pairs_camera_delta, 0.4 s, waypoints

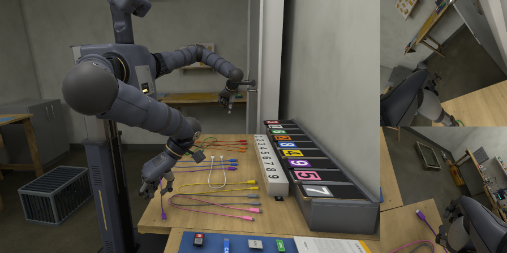R -97 207 708, -3 90 44, -90 17 -41, 8, tips 18 30 106, 18 63 108, 7 44 74, -10 40 66, -21 39 60. L 200 -87 1311, -14 96 25, 10 27 -96, 71, tips 15 12 123, 15 -104 124, 6 -43 74, -10 -40 67, -21 -39 60. Base. Camera 432, -5 -96 -28

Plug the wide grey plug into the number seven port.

R: position x=+121 y=-20 z=+18 rotation rx=-1.2 ry=-24.7 rz=-6.9 grip=+1 thumb thumb_x=+0 thumb_y=+0 thumb_z=+0 index index_x=+0 index_y=+0 index_z=+0 middle middle_x=+0 middle_y=+0 middle_z=+0 ring ring_x=+0 ring_y=+0 ring_z=+1 little little_x=+1 little_y=+0 little_z=-1 | L: position x=+0 y=+0 z=+0 grip=+1 thumb thumb_x=+0 thumb_y=+0 thumb_z=+0 index index_x=+0 index_y=-2 index_z=+0 middle middle_x=+0 middle_y=+0 middle_z=+0 ring ring_x=+0 ring_y=+0 ring_z=+1 little little_x=+0 little_y=+0 little_z=+0 | base forward=+0 left=+0 turn_left=+0.0
